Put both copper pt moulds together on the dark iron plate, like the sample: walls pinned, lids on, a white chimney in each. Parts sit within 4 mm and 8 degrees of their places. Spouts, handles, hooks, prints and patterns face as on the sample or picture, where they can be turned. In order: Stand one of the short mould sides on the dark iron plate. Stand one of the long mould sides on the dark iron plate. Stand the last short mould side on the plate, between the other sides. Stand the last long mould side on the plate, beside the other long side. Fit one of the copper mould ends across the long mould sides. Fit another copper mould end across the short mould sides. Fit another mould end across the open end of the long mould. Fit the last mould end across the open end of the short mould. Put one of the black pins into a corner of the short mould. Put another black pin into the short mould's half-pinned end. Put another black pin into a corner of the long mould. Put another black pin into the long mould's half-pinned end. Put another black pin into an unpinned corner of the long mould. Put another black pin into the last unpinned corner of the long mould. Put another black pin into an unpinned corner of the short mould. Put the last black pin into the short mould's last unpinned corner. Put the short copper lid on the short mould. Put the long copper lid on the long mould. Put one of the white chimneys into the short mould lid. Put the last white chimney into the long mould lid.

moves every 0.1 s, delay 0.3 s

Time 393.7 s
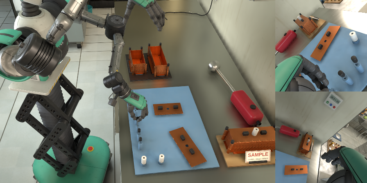C543 R502603445500600500598500482096t515488623i521606624m504606625r487607622l472604602e430604399 L499715444500600499401500515004t516464624i523447625m506443626r490460562l479461556e472653534

L508481542501503500500t500490497m499507497r500499497l500499498
L510486554500503500500t500489496i499504498m499508496e505489556
L510489561500504500500t500487496i499505498m500509496l500499499
L510492563500504500500r499499499l500499499
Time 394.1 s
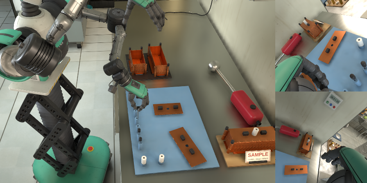C543 R502603444500600501598500482096t515488623i521606624m504606625r487607622l472604602e430604399 L500703452500600500401500516004t516464624i523447625m506443626r491460559l479461553e475649545

L510494562500504501500t499488496i499504499
L510496562501504501500r499499499l500499499e481495562
L510497562501504500500e476493559
L511498562500504500500e471493556
